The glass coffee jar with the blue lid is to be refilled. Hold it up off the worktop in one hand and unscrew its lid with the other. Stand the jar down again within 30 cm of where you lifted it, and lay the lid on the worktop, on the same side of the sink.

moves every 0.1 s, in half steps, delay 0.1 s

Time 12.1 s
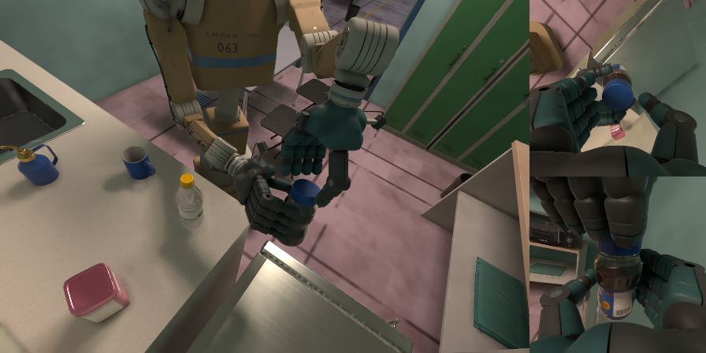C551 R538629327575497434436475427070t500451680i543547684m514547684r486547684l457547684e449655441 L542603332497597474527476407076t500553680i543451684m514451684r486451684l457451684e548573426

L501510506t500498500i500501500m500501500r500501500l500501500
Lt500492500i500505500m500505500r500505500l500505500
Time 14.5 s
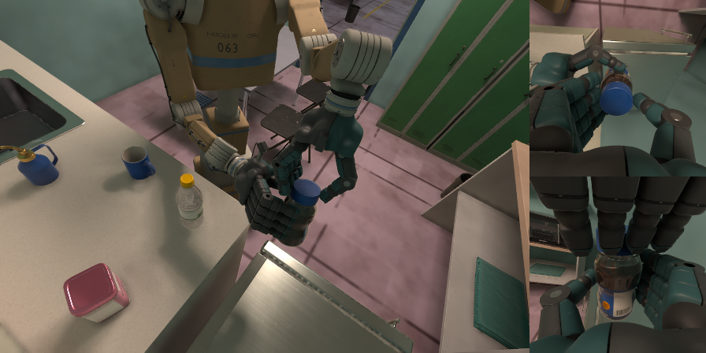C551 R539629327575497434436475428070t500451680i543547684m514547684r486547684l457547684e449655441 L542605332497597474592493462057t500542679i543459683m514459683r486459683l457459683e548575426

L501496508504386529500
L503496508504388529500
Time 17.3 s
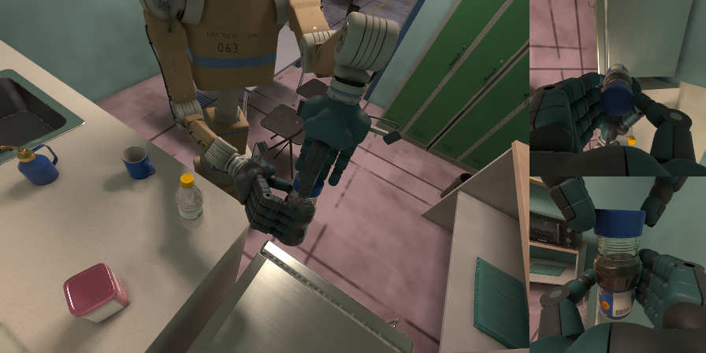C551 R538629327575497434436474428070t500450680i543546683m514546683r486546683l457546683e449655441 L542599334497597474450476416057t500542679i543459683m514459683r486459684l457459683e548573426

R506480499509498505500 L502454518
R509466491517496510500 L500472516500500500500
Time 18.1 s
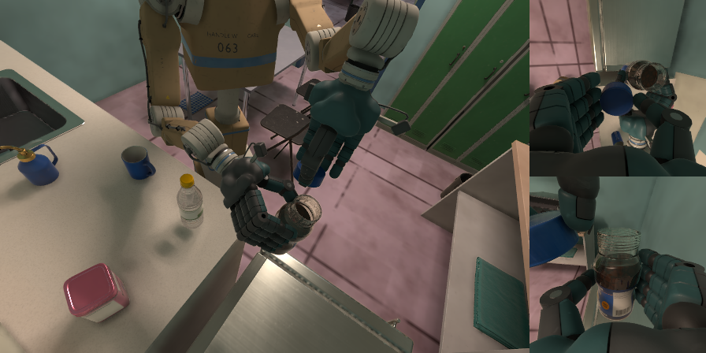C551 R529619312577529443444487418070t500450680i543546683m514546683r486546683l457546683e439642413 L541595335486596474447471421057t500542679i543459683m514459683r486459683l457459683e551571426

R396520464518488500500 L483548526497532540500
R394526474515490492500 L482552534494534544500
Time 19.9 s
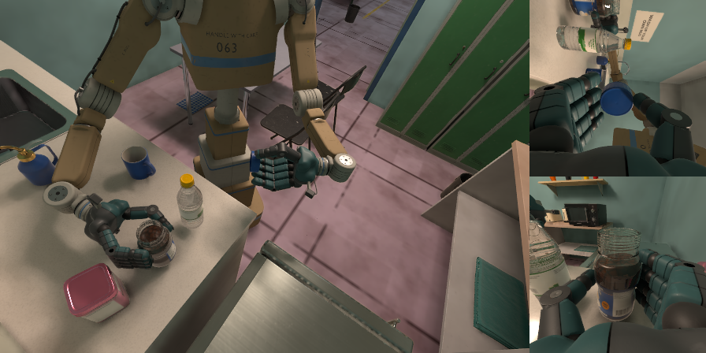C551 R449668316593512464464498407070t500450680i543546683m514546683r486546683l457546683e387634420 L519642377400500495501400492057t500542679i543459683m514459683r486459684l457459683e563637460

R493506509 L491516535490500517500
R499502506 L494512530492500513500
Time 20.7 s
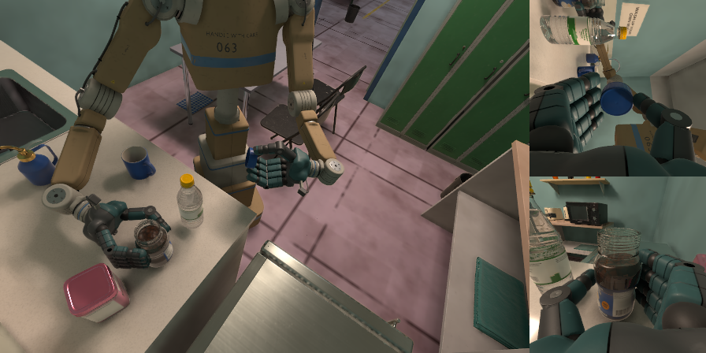C551 R447670317593512465465497406070t500450680i543546683m514546683r486546683l457546683e388634420 L517646383401488496513401498057t500542679i543459683m514459683r486459684l457459683e560642466

R501498504
R501502504
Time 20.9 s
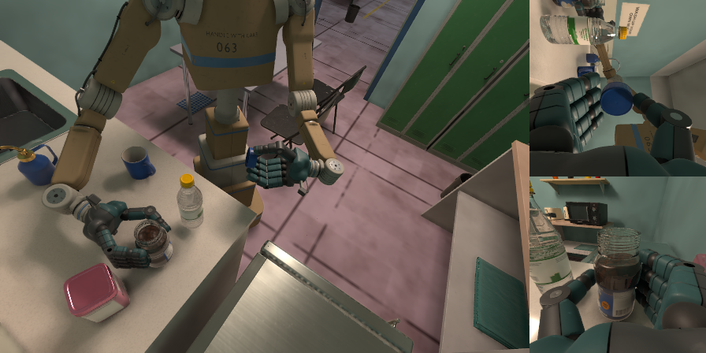C551 R447671317593512465465497406070t500450680i543546683m514546683r486546683l457546683e388634420 L517646383401488496512401498057t500542679i543459683m514459683r486459684l457459683e560642466

R501504504
R501492504
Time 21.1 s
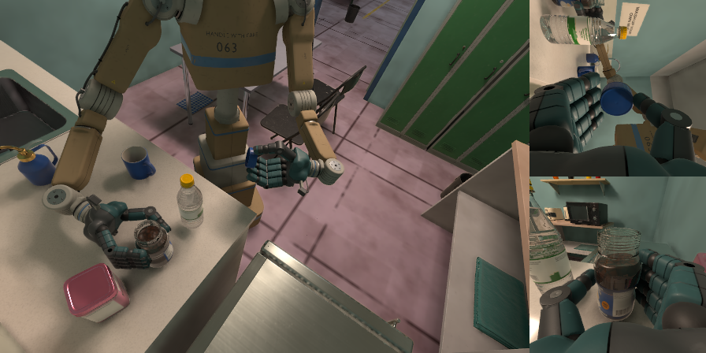C551 R447671317593512465465496406070t500450680i543546683m514546683r486546683l457546683e389634419 L517646383401488496512401498057t500542679i543459683m514459683r486459684l457459683e560642466

hold
hold
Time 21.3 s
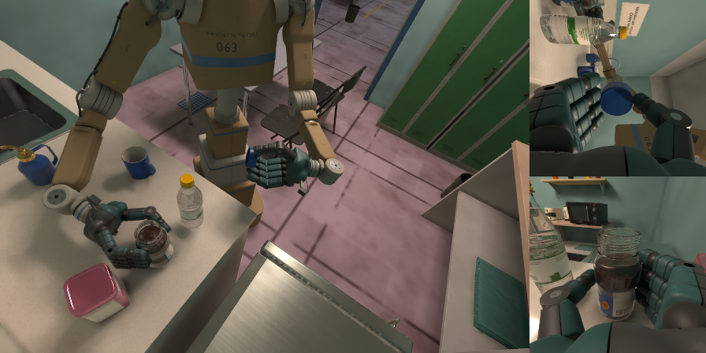C551 R447671317593512465465497406070t500450680i543546683m514546683r486546683l457546683e389634419 L517646383401488496512401498057t500542679i543459683m514459683r486459683l457459683e560642466

hold
hold
hold
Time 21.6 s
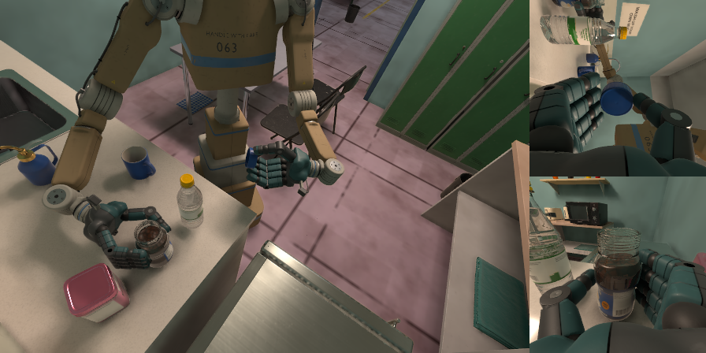C551 R447671317593512465465497406070t500450680i543546683m514546683r486546683l457546683e388634419 L517646383401488496512401498057t500542679i543459683m514459683r486459683l457459683e560642466

R501494504t500528495i500488498m500487498r500488498l500487498
R501498504t500513498i500495499m500494499r500495499l500494499
Rt500499500i500501500m500501500r500501500l500501500
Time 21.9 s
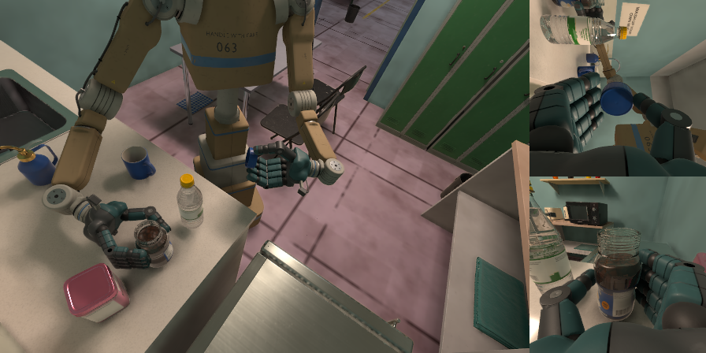C551 R447671317593512465465497406070t500450680i543546683m514546683r486546683l457546683e388634419 L517646383401488496512401498057t500542679i543459683m514459683r486459683l457459683e560642466

Ri500501500m500501500r500501500l500501500
Rt500498500i500501500m500501500r500501500l500501500
R499496506t500498500i500502500m500502500r500502500l500502500
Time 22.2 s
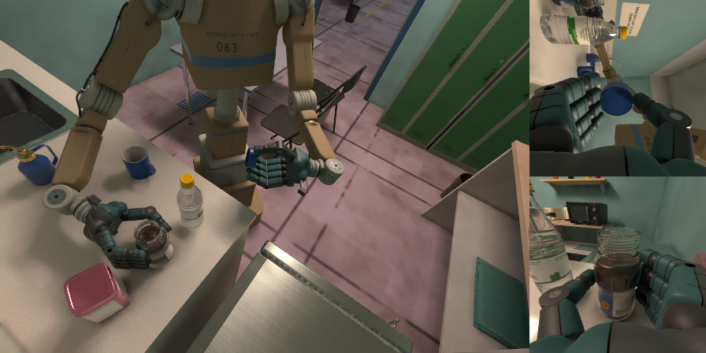C551 R447671317593512465465496406074t500448680i543548683m514548683r486548683l457548683e389634419 L517646383401488496512401498057t500542679i543459683m514459683r486459683l457459683e560642466

R489492511t500497500i500504500m500504500r500504500l500504500
R472488515t500490500i500509500m500510500r500509500l500509500
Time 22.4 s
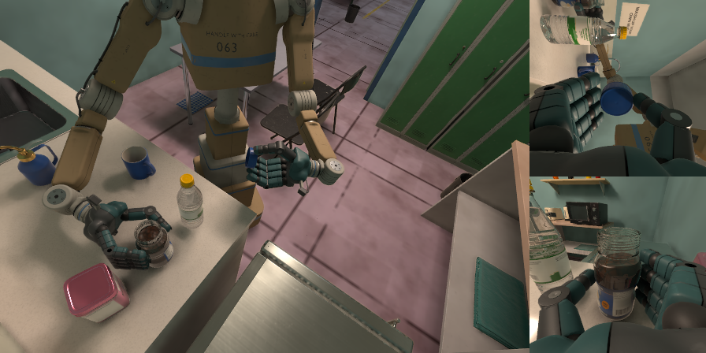C551 R447671317593512465465497406076t500447680i543549683m514549683r486549683l457549683e389634419 L517646383401488496512401498057t500542679i543459683m514459683r486459683l457459683e560642466

R451480524m500511500
R438468530t500493500i500506500m500507500r500506500l500506500
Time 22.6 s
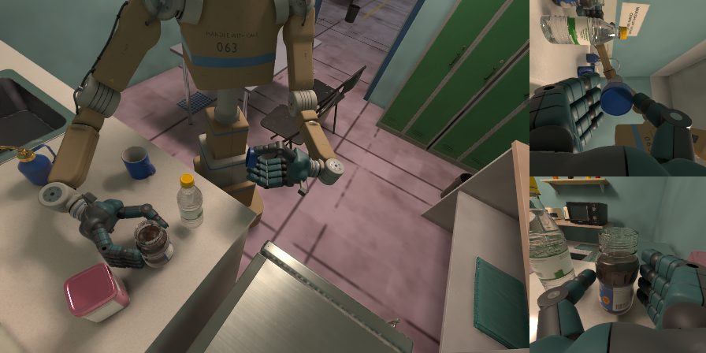C551 R443670318593512465465497406085t500443680i543554683m514554683r486554683l457554683e386634421 L517646383401488496512401498057t500542679i543459683m514459683r486459684l457459683e560642466

R431446536498492504500t500497500m500503500
R433420538497484510500m500501500
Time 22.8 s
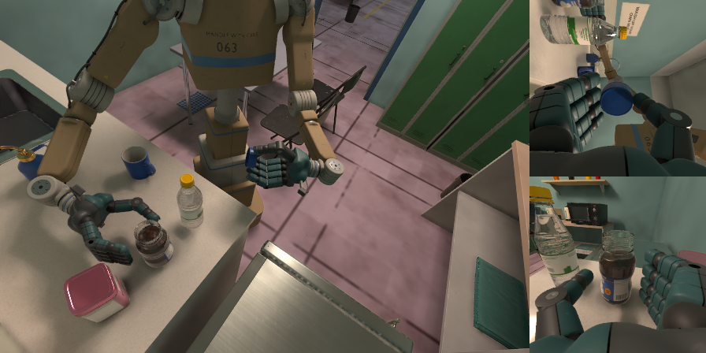C551 R436667322593513465465496406092t500439680i543558683m514558683r486558683l457558683e381632423 L517646383401488496512401498057t500542679i543459683m514459683r486459684l457459683e560642466

R445398539496478514500
R462386544494472515500
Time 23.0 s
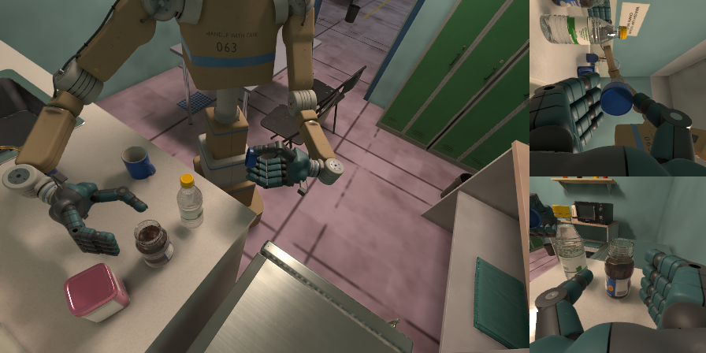C551 R428658325594516471472494404093t500439680i543558683m514558683r486558683l457558683e374626425 L517646383401488496512401498057t500542679i543459683m514459683r486459683l457459683e560642466

R490382549490470513500
R517384553485470508500
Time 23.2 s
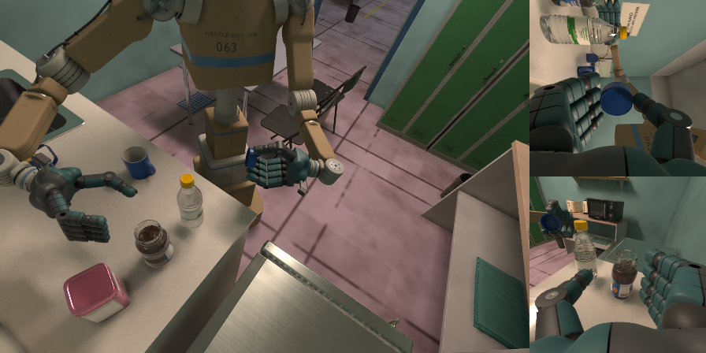C551 R425646330596521481483490402093t500439680i543558683m514558683r486558683l457558683e366618425 L517646383401488496512401498057t500542679i543459683m514459683r486459683l457459683e560642465

R552400553480474501500
R580414551478476495500
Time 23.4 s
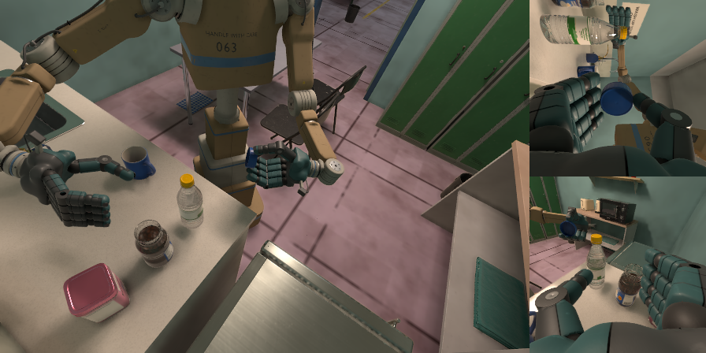C551 R428634335597523489493484402093t500439680i543558683m514558683r486558683l457558683e361610426 L517646383401488496513401498057t500542679i543459683m514459683r486459684l457459683e560642465

R600430551479478489500
R607442550479480487500
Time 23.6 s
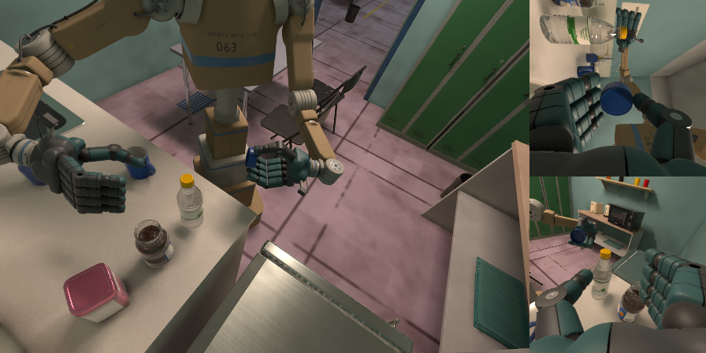C551 R437626341598521496501476403093t500439680i543558683m514558683r486558683l457558683e359606426 L517646383401488496513401498057t500542679i543459683m514459683r486459684l457459683e560642465

R608452556479482487500 Lt500472493m500515496
R607458564481484488500
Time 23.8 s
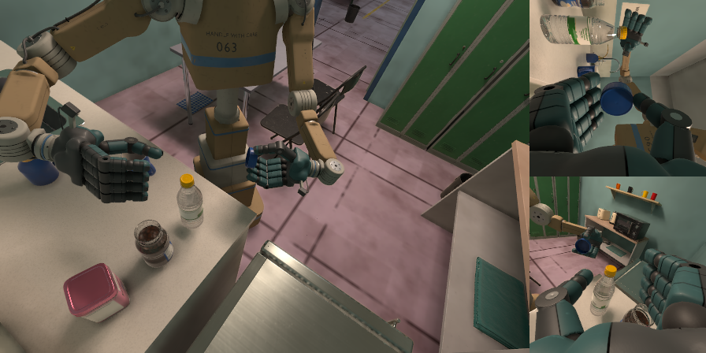C551 R449621346599516502507469405093t500439680i543558683m514558683r486558683l457558683e360608426 L517646383401488496513401498057t500542679i543459683m514459683r486459683l457459683e560642465

R605468574483486490500
R602478582485488490500
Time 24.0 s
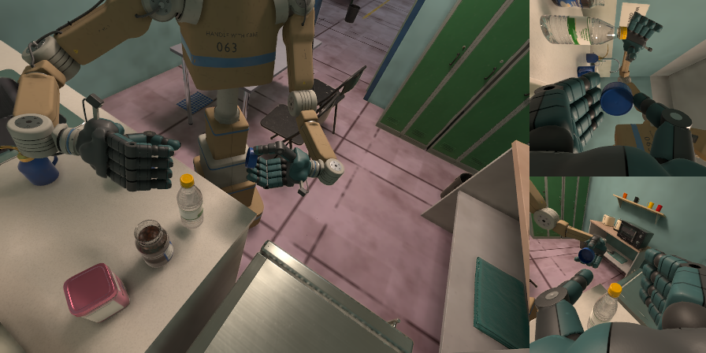C551 R460617353599513506511463408093t500439680i543558683m514558683r486558683l457558683e361610426 L517646383401488496512401498057t500542679i543459683m514459683r486459683l457459683e560642465

R597488589487490492500
R591500592491492493500
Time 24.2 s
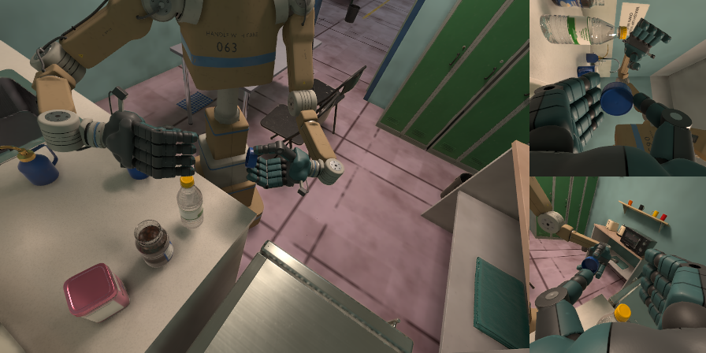C551 R470616362599510510513458410093t500439680i543558683m514558683r486558683l457558683e363615428 L517646383401488496512401498057t500542679i543459683m514459683r486459683l457459683e560642465

R581520591
R572542584500502498500
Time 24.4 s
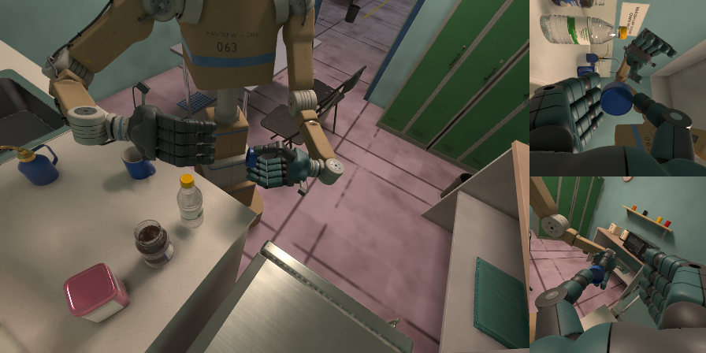C551 R480617372599508513515455412093t500439680i543558683m514558683r486558683l457558683e365621430 L517646383401488496512401498057t500542679i543459683m514459683r486459683l457459683e560642465

R558560564506508501500
R543574540510510503500
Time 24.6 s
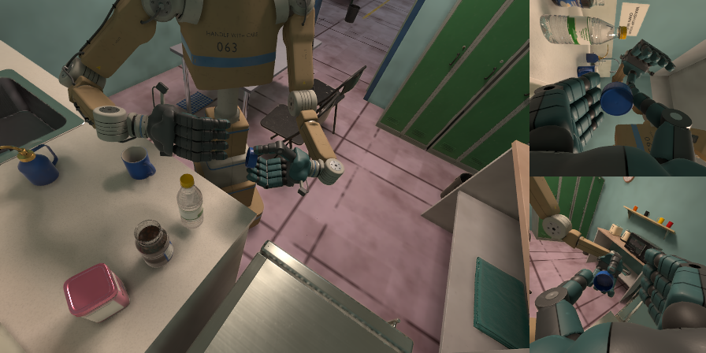C551 R487622381599507511513456411093t500439680i543558683m514558683r486558683l457558683e369630436 L517646383401488496512401498057t500542679i543459683m514459683r486459683l457459683e560642465

R530574514511510505500
R524570499511508507500
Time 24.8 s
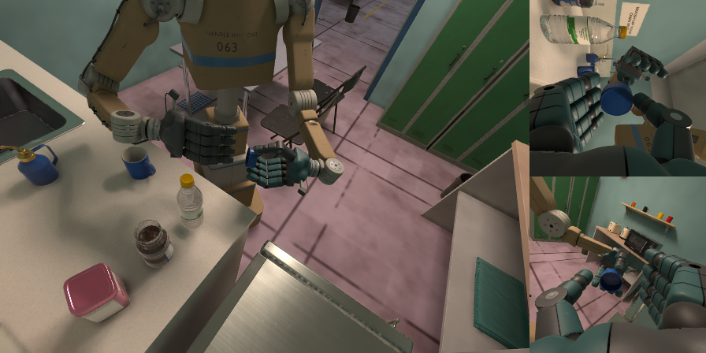C551 R491631384599508508510459409093t500439680i543558683m514558683r486558683l457558683e375639444 L517646383401488496512401498057t500542679i543459683m514459683r486459683l457459683e560642465

R519558492509506509500
R515542492507504507500
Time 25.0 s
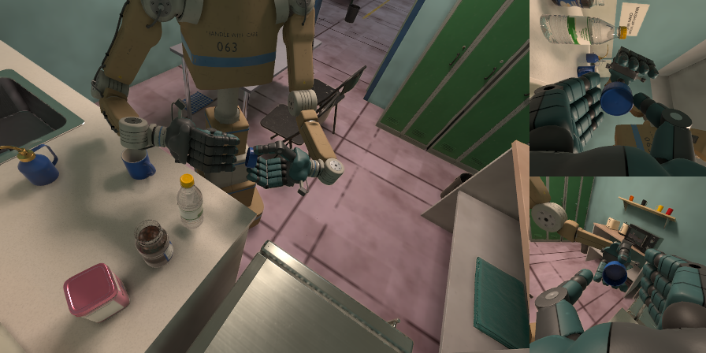C551 R493638383599510505508463407093t500439680i543558683m514558683r486558683l457558683e381644448 L517646383401488496512401498057t500542679i543459683m514459683r486459683l457459683e560642465

R508522497
hold
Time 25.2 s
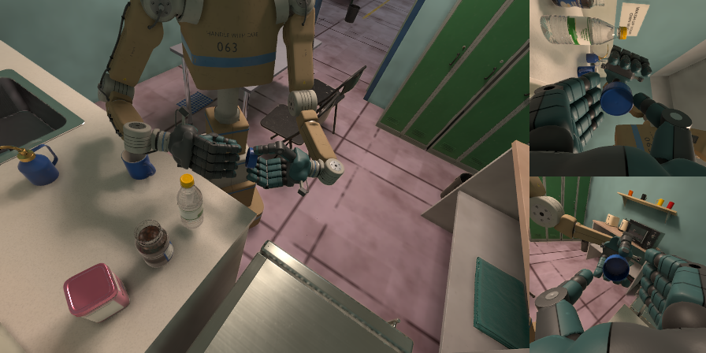C551 R494642382599511504508466406093t500439680i543558683m514558683r486558683l457558683e385647449 L517646383401488496512401498057t500542679i543459683m514459683r486459683l457459683e560642465

hold
hold
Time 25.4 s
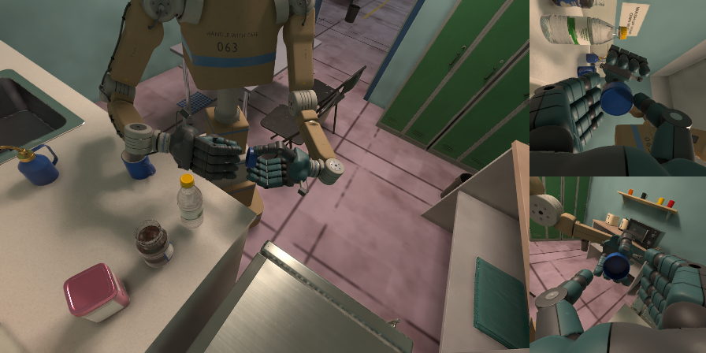C551 R494643382599512504508466406093t500439680i543558683m514558683r486558683l457558683e386648450 L517646383401488496512401498057t500542679i543459683m514459683r486459683l457459683e560642465

R520500505t500504500i500497500m500497500r500497500l500497500
R538506505t500506500i500495500m500495500r500495500l500495500
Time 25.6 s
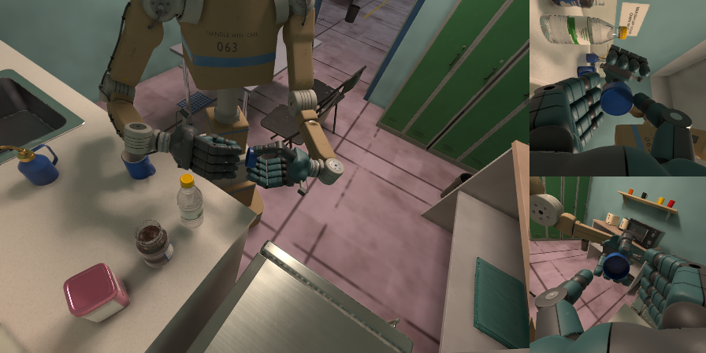C551 R495643382599512504508466406093t500439680i543558683m514558683r486558683l457558683e385648450 L517646383401488496512401498057t500542679i543459683m514459683r486459683l457459683e560642465

R550508504i500495500m500495500r500495500l500495500
R548506506t500506500i500495500m500495500r500495500l500495500
